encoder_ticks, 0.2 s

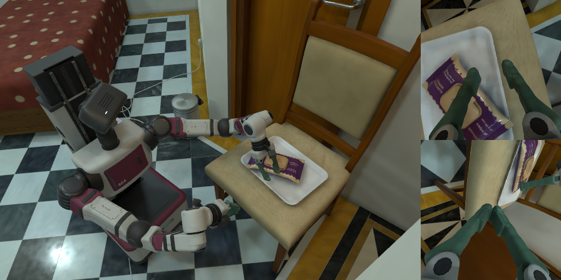R joints 77 2 51 -124 89 -134, 553 125 582, 13 76 -64, 12 63 77, 0. L joints 53 58 77 -121 101 -5, 562 350 557, 53 -10 -84, -19 -98 0, 38. Torso joints 184. Camera 839 -259 1454, -48 49 -73, 75 65 -6
2924,2068,2626,632,3062,525,0,2650,2706,2927,672,3195,1995,38,184

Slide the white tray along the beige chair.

2924,2068,2627,632,3061,525,0,2593,2690,2953,666,3152,2000,38,184
